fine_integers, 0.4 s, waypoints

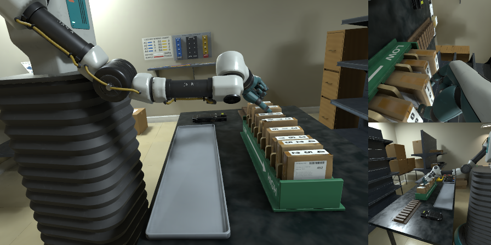R 620 116 879, 68 14 -72, -19 98 1, 24, tips 15 20 124, 15 75 125, 7 45 63, -10 42 56, -22 42 51. Base. Camera 560 -662 1093, -26 91 -31, 97 25 -9
61962,11648,87942,-2178,23655,1047,2434,1483,2027,12448,1538,7456,12527,671,4466,6283,-991,4167,5607,-2202,4221,5078,0,0,0

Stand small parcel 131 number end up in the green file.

61176,10258,93130,-2181,23651,1039,3867,1486,903,12450,1523,8380,12529,671,4252,7107,-989,4053,6158,-2154,4012,5483,0,-9,-1
